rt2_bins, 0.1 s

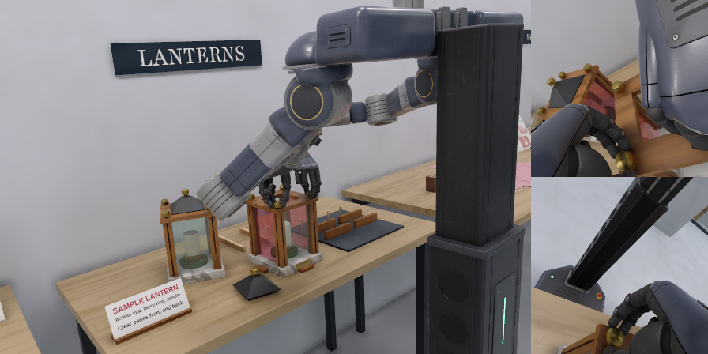R 440 -87 226, 0 0 -100, -96 26 0, 20, tips 15 30 125, 24 65 126, 6 64 125, -10 41 66, -22 39 59. L 438 43 226, 0 0 -100, -97 -26 0, 21, tips 15 -29 125, 24 -65 125, 6 -64 126, -10 -40 66, -22 -39 59. Base. Camera -504 792 591, 78 -59 -23, -62 -78 -8

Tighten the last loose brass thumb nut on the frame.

0 128 128 128 128 127 126 242 129 134 125 128 126 127 128 126 127 128 128 128 128 128 128 128 128 128 128 128 125 217 128 123 126 128 130 127 128 130 127 128 128 128 128 128 128 128 128 128
